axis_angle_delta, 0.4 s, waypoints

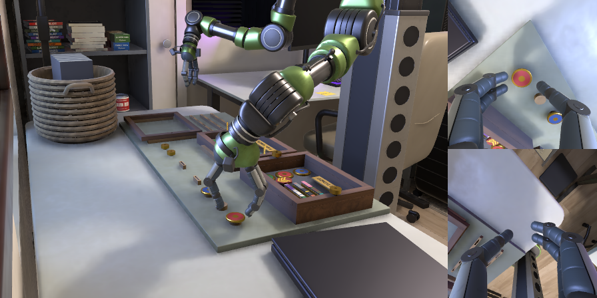R 404 -476 866, 0 0 -100, -64 -77 0, 29, tips 0 -24 146, 12 22 146, -12 23 147. L 612 462 798, 0 0 -100, 76 -65 0, 47, tips 0 32 145, 12 -32 147, -12 -32 147. Base. Camera 942 1192 1196, -36 -87 -33, -93 38 2

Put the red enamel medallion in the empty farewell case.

right position: 0.0 0.0 0.0; rotation: 1.00 -0.03 -0.03 0.1; gripper: 2.9; thumb: 0.0 0.1 -0.1; index: 0.0 0.0 0.0; middle: 0.0 0.0 0.0
left position: 0.1 0.0 -2.3; gripper: 4.7; thumb: 0.0 0.0 0.0; index: 0.0 0.0 0.1; middle: 0.0 0.0 0.1
base: 0.0 0.0 0.0
